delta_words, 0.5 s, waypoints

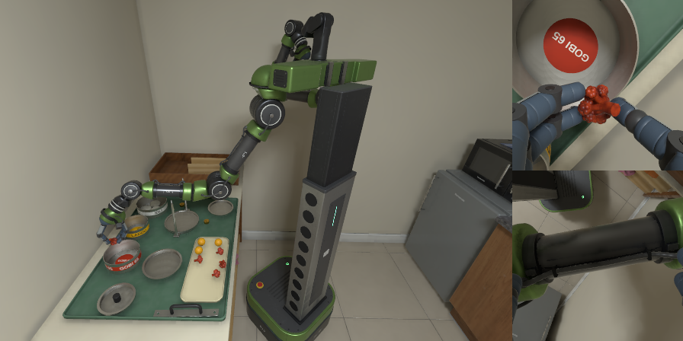R 237 183 1382, 0 100 0, -66 0 75, 126, tips 0 -75 146, 12 74 147, -12 74 147. L -570 762 766, -17 98 -13, -77 -21 -60, 19, tips 0 18 146, 12 -19 146, -12 -19 147. Base. Camera 1697, 2 48 88, 100 -3 0

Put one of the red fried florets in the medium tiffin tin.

R left 1 L down 20 away 1 tipaway 9 cw 3 tipleft 7 close 15t500496499i500503499m500503499 B500500500
